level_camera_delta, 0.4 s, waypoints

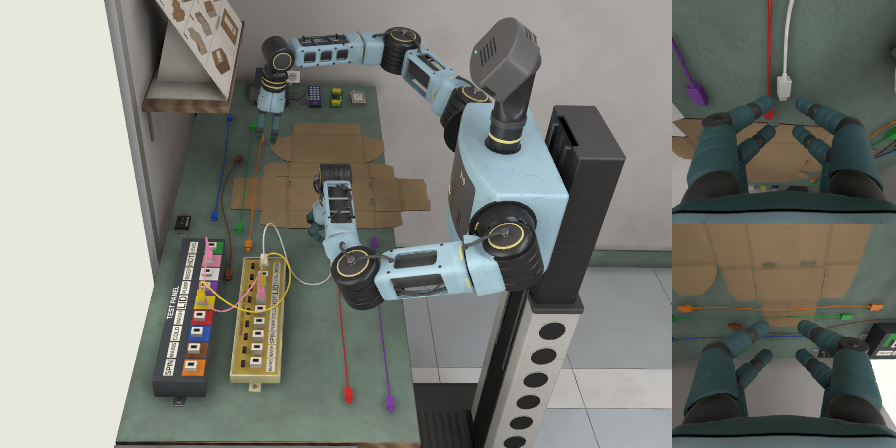R -139 989 1538, -14 99 0, 2 0 -100, 28, tips 18 -22 131, 19 22 131, -19 22 131, -19 -22 131. L 24 1123 1317, -4 95 30, -99 1 -14, 21, tips 18 19 130, 19 -18 130, -19 -17 130, -19 18 130. Base. Camera 1173, 2 64 77, 100 -4 0

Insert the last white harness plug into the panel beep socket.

R500500500500500500499i500500500m500500500r500500500 L501528506511505501491t500496501i500503501m500503501r500497501 B500500500
